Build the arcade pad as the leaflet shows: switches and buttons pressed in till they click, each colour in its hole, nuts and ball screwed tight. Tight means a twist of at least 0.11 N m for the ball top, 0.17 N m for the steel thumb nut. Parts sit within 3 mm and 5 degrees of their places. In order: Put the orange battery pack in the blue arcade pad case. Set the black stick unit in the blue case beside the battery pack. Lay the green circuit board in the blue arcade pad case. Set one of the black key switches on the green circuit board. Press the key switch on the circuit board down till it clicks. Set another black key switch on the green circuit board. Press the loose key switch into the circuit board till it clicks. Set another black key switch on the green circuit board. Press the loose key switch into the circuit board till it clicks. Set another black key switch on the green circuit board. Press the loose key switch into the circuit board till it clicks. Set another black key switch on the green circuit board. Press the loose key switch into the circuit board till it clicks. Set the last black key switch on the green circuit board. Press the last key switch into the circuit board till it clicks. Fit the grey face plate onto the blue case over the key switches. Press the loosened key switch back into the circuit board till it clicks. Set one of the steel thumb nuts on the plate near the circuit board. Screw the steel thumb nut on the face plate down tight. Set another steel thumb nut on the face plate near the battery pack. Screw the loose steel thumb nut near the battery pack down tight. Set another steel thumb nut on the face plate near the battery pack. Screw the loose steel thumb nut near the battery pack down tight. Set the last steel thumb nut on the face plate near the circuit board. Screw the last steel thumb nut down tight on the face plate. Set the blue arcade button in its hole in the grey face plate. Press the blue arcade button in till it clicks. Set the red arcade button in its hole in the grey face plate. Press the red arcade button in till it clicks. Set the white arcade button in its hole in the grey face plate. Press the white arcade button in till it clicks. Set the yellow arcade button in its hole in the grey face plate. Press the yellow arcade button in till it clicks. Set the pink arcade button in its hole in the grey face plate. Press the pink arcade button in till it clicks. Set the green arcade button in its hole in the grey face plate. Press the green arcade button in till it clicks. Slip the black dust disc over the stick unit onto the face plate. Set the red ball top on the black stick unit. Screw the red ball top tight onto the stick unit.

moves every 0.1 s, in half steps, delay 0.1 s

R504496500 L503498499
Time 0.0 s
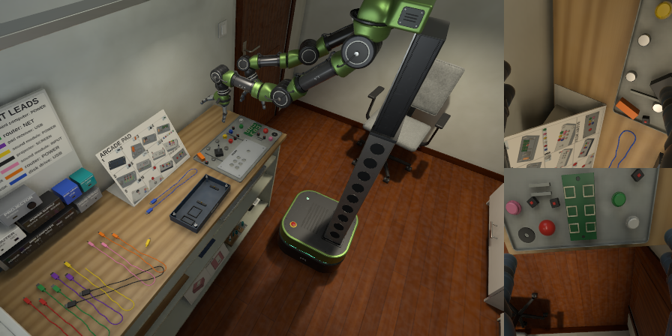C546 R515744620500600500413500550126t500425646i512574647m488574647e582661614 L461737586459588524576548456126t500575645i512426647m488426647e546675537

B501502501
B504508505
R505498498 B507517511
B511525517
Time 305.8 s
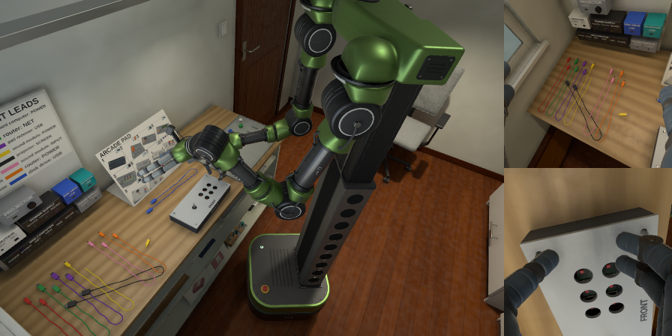C546 R469775506508600494583490445047t500467646i512531647m488530647e561693512 L432665410415553492512534593126t500575645i512425647m488426646e539690400

R524504660506514505500t500509497i500493498m500493498
R526506660506514505500t500504500i500496500m500496500
R524504660506514505500t500508498i500494499m500493499
R526506660506512505500t500515495i500488497m500488497
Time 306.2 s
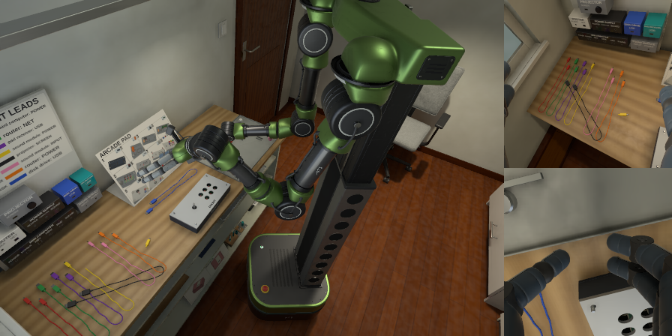C546 R473775531505600495579493438032t500475645i512524646m488524646e565693510 L432665410415553492512534593126t500575645i512425647m488426646e539690400

R523504661506512505500t500503500i500498500m500498500
R524504660506514505500t500507499i500493499m500493499
R522504654506514505500t500492503i500505502m500506502
R522506641506512505500
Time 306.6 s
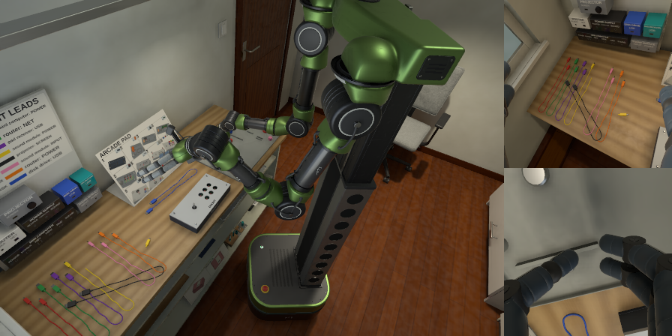C546 R476776556502600497574497433016t500484643i512517645m488517645e562693509 L432665410415553492512534593126t500575645i512425647m488426646e539690400

R517516608t500493502
R512526572504506502500
R507524537
hold
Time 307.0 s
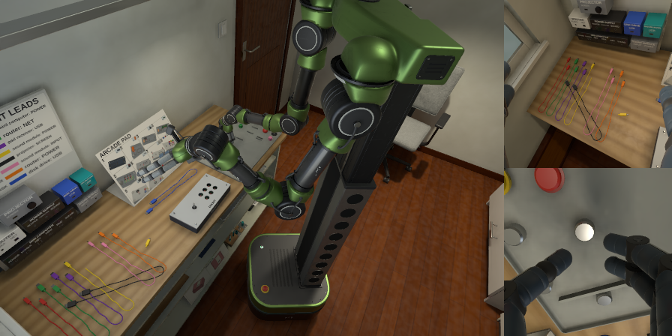C546 R478779573500600499571499429028t500477645i512522646m488522646e556693512 L432665410415553492512534593126t500575645i512425647m488426646e539690400

hold
R502500501502500501500
hold
R503500499
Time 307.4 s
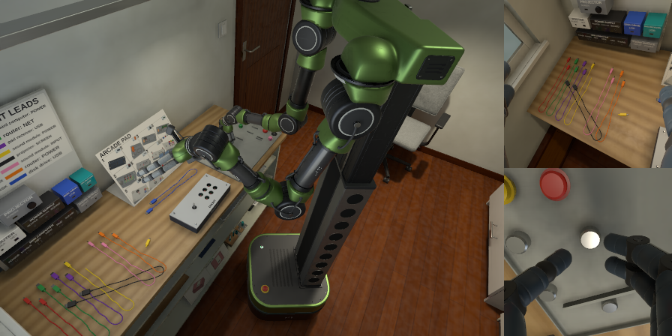C546 R478781574500600500570500429028t500477645i512522646m488522646e555693513 L432665410415553492512534593126t500575645i512425647m488426646e539690400

hold
R503502499
R503518499
R504538497
R504550497
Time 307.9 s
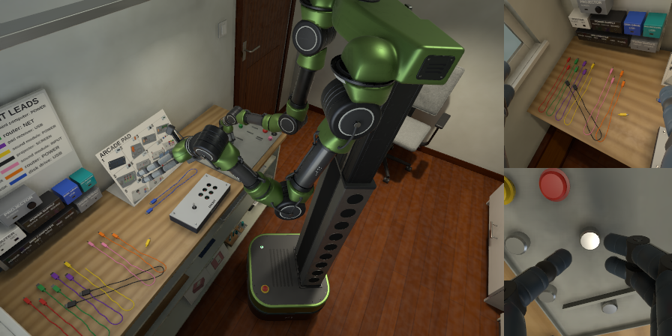C546 R478781574500600500570500429028t500477645i512522646m488522646e555693513 L432665410415553492512534593126t500575645i512425647m488426646e539690400

R504552497
R501536498
hold
hold
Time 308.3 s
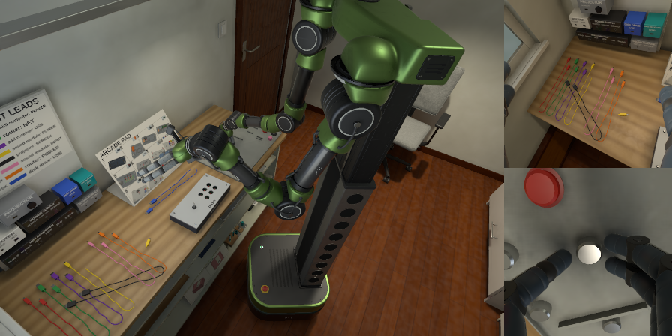C546 R479789574500600500570500429028t500477645i512522646m488522646e552693516 L432665410415553492512534593126t500575645i512425647m488426646e539690400

hold
R503500499
hold
Rt500504500i500496500m500496500
Rm500495500
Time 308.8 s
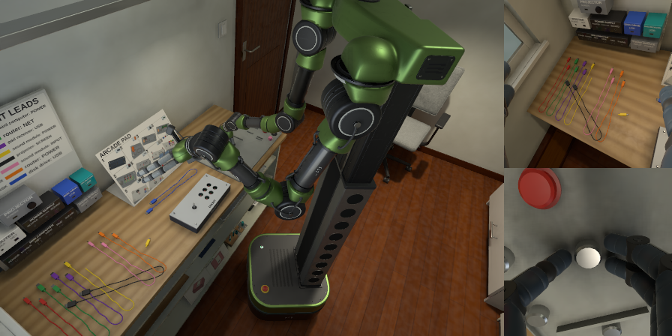C546 R479790574500600500570500429028t500477645i512522646m488522646e552693516 L432665410415553492512534593126t500575645i512425647m488426646e539690400

Rt500505500i500495500
Rt500505500i500495500m500495500
Rt500505500i500495500m500495500
Rt500499500i500498500m500499500
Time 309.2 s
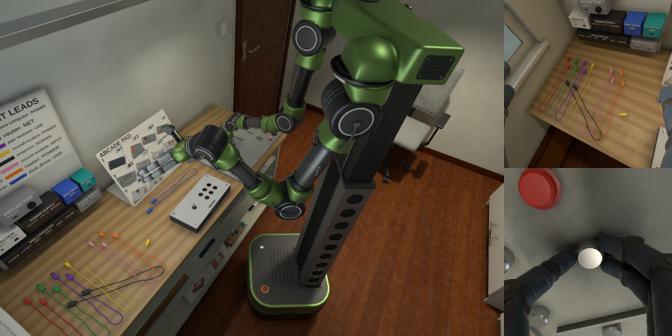C546 R479790574500600500570500429019t500481645i512518647m488518647e552693516 L432665410415553492512534593126t500575645i512425647m488426646e539690400

Rt500504499i500498499m500497499
Rt500508497i500495498m500494498
R501496498t500512495i500493497m500492497
R499482493500498500500
R494468480500494500500i500491497m500491497
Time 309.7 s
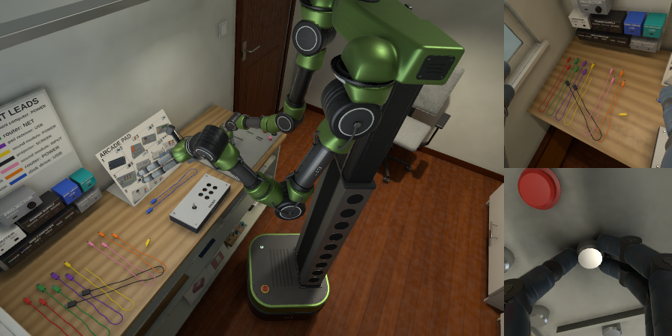C546 R479790574500600500570500429016t500483645i512516646m488517647e552693516 L432665410415553492512534593126t500575645i512425647m488426646e539690400

R484464450500486500500t500509497
R475466417500476500500
R465470391500468500500
R461472373500464500500
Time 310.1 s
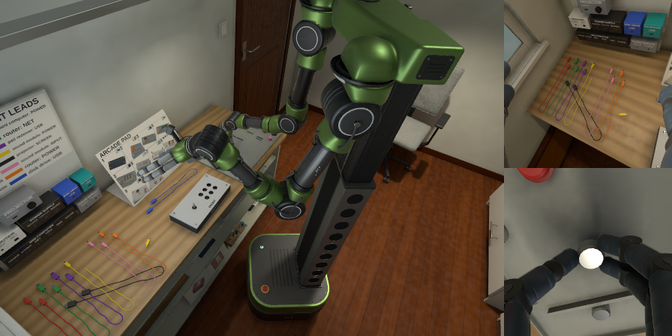C546 R476786568500600500575500433016t500484645i512516646m488517647e555693513 L432665410415553492512534593126t500575645i512425647m488426646e539690400

R458472365500462500500
R457472362500462500500
R455472361497462501500
R456472360497460501500
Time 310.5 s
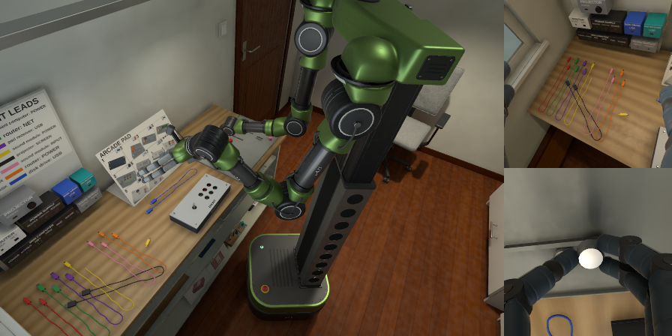C546 R470781548500600501586500449016t500483645i512516646m488517647e560693510 L432665410415553492512534593126t500575645i512425647m488426646e539690400

R456474360497460501500
R455472361497460501500
R459474368497464501500
R460476379497466501500
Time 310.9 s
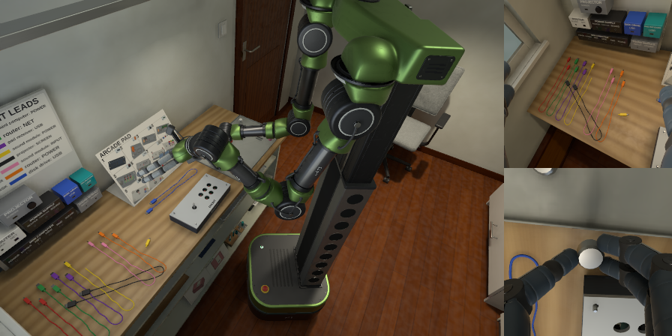C546 R463777526500600501595500469016t500483645i512516646m488517647e561693511 L432665410415553492512534593126t500575645i512425647m488426646e539690400

R469480401498472499500
R476484424498478499500
R486490454
R494494475
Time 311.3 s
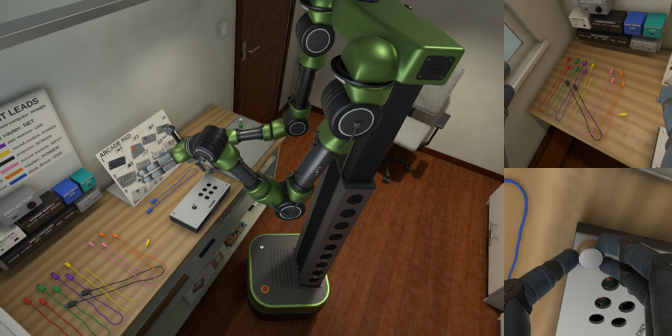C546 R457774509500600501599500485016t500483645i512516646m488517647e557693511 L432665410415553492512534593126t500575645i512425647m488426646e539690400

hold
hold
hold
hold
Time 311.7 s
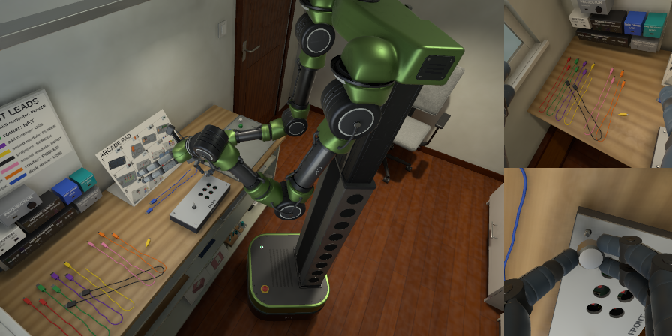C546 R456773506500600500599500488016t500483645i512516646m488517647e557693511 L432665410415553492512534593126t500575645i512425647m488426646e539690400

R501506507499500497500
R500512513496500494500
R499518517
R499520515496500494500
R500518509
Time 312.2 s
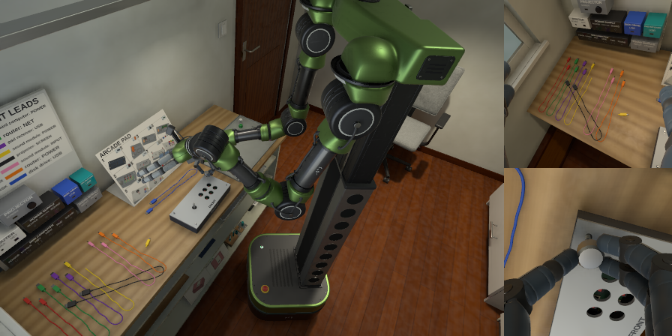C546 R456775507503600499599497488016t500483645i512516646m488517647e555693511 L432665410415553492512534593126t500575645i512425647m488426646e539690400

R502516505m500490496
R502514501
R502514501
hold
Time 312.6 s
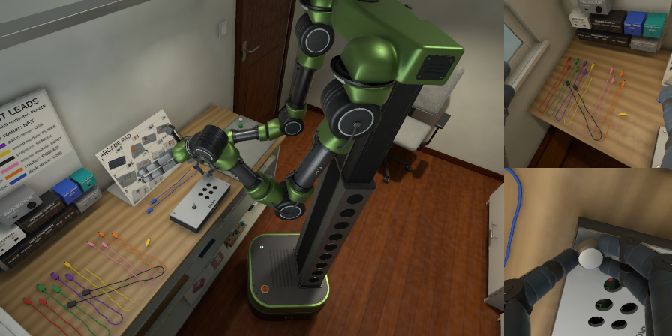C546 R456778509504600498599495488016t500483645i512516646m488516646e553693511 L432665410415553492512534593126t500575645i512425647m488426646e539690400

R500506500
hold
hold
R502500501
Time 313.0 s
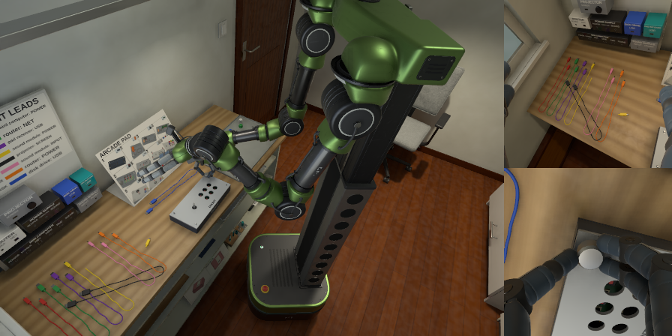C546 R456779508504600498599496488016t500483645i512516646m488516646e552693511 L432665410415553492512534593126t500575645i512425647m488426646e539690400

hold
R502500501500504500500
R502500501500524500500
R502500501500548500500
R504500502500578500500
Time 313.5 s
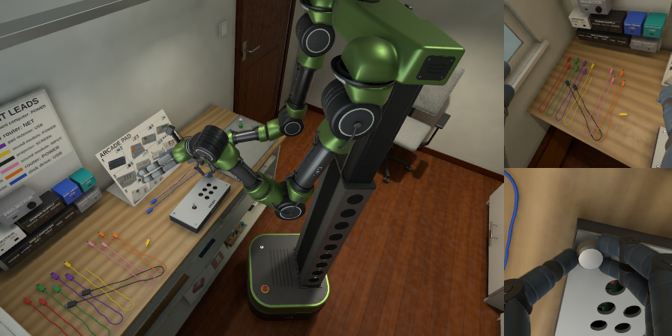C546 R456779509504600498598495482016t500483645i512516646m488516646e552693511 L432665410415553492512534593126t500575645i512425647m488426646e539690400

R504500502500600500500
R504500502500622500500
R504500502501638503500
R504500502502648501500
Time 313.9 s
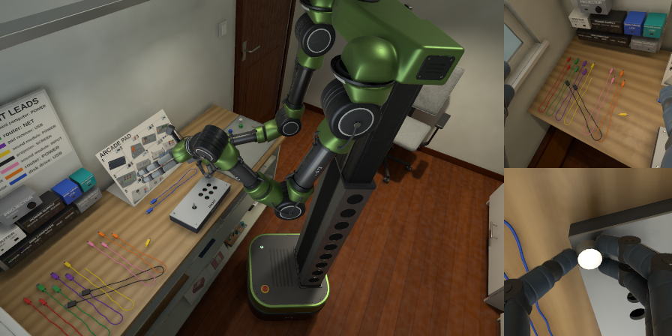C546 R456779509503600495575494434016t500483645i512515646m488516646e549693510 L432665410415553492512534593126t500575645i512425647m488426646e539690400

R504500502502652501500
R504500502502654501500
R504500500503654499500
R504498500501654498500
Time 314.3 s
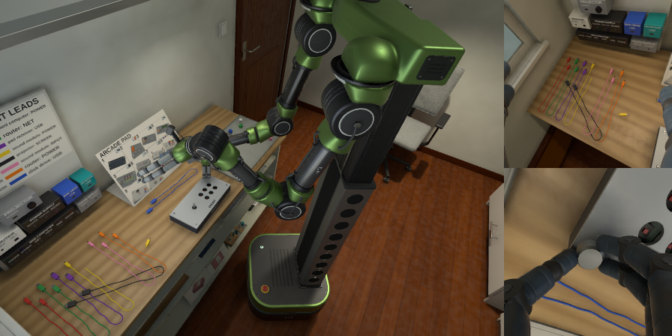C546 R457780509497600494503494400016t500483645i512515646m488516646e540691508 L432665410415553492512534593126t500575645i512425647m488426646e539690400

R505498498499652497500
R505498498499652497500
R504498497499652497500
R504498497499654497500
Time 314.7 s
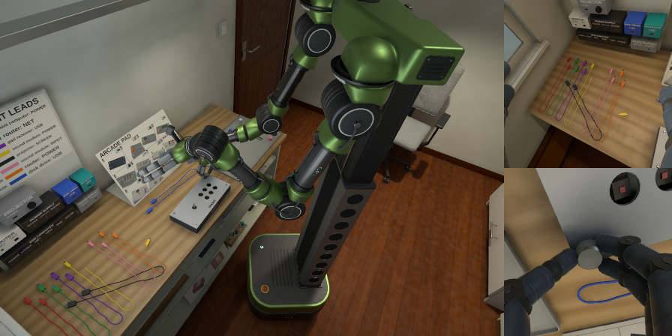C546 R457780509494600498429494430015t500483645i512515646m488516646e528688507 L432665410415553492512534593126t500575645i512425647m488426646e539690400

R504498497498654499500
R502498496496654498500
R502498496496654498500
R500498496496654498500
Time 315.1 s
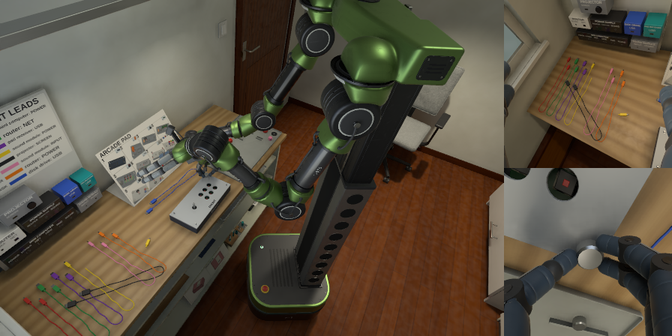C546 R457780508494600503400494506015t500483645i512515646m488516646e521686509 L432665410415553492512534593126t500575645i512425647m488426646e539690400

R500498496496654500500
R499498497497654501500
R499498497496654503500
R496498498496654503500
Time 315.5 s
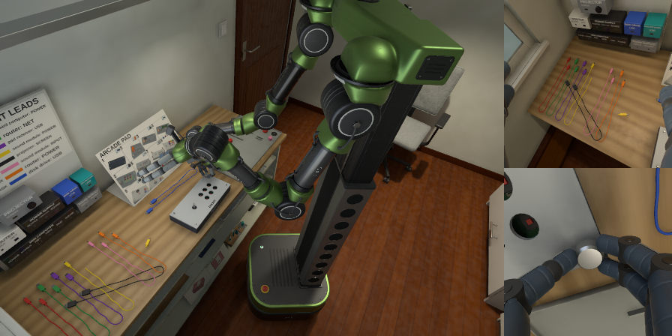C546 R457780508498600507437494577015t500483645i512515646m488515646e525687513 L432665410415553492512534593126t500575645i512425647m488426646e539690400

R496498498496656503500
R498498499496656503500m500493497
R497498501496656503500
R497498501496654503500
